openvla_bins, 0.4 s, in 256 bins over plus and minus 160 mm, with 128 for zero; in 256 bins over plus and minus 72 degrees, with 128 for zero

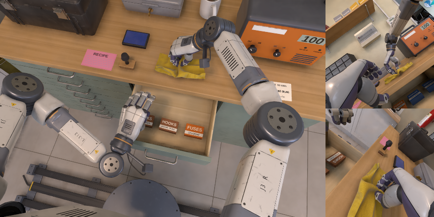R 68 -172 818, 4 34 94, -96 -23 13, 1, tips 16 41 122, 21 57 124, 4 58 124, -12 55 122, -28 57 109. L -46 -8 718, 34 -47 81, -21 80 55, 52, tips 15 -13 124, 21 -80 125, 4 -80 125, -13 -81 122, -27 -82 110. Base. Camera 890, -4 -34 -94

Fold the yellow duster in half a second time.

132 122 100 128 128 127 0 128 128 128 127 127 128 128 128 128 128 128 128 128 127 128 128 128 128 128 128 128 140 128 128 128 128 128 128 128 128 128 128 128 128 128 128 128 128 128 128
